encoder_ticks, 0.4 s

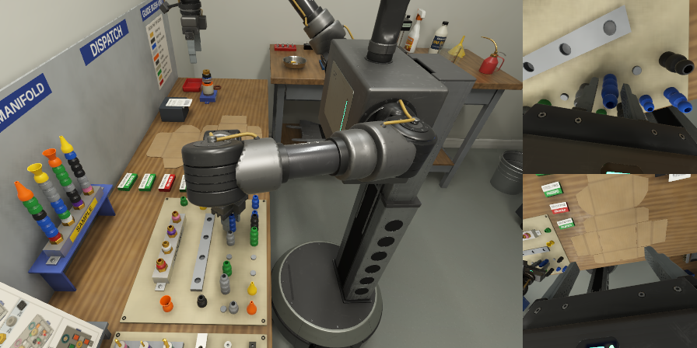R joints 141 20 -136 80 -78 50 136, 557 -288 395, 0 0 -100, 0 -100 0, 110. L joints 96 20 -116 117 -66 -5 -34, 434 152 35, 0 0 -100, -62 -79 0, 39. Torso joints 755. Base. Camera 379 734 726, -4 -76 -65, -100 4 2
3655,2276,503,2963,1163,2617,3595,110,3142,2276,729,3377,1295,1988,1665,39,755,0,0,2048

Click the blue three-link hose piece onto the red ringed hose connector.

3655,2276,503,2964,1163,2617,3595,110,3113,2273,718,3357,1306,1961,1647,39,755,0,0,2048
